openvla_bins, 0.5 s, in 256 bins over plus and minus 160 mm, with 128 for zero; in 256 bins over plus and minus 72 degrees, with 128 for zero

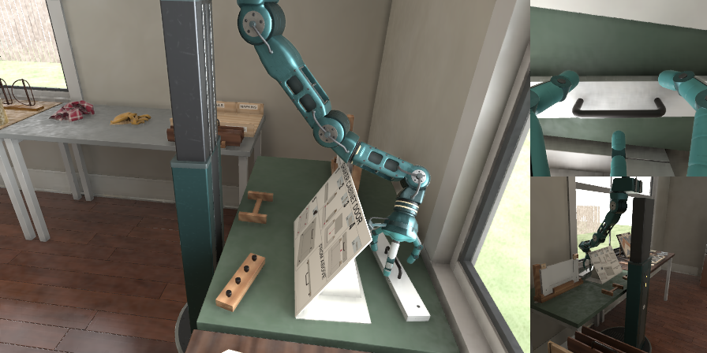R 363 238 994, -6 88 48, 46 -40 79, 100, tips 0 -58 153, 50 29 153, -51 29 153. Base. Camera 712, 2 -88 -47

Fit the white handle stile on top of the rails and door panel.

126 146 138 127 129 126 173 128 128 128 128 128 128 128 128 128 128 128 128
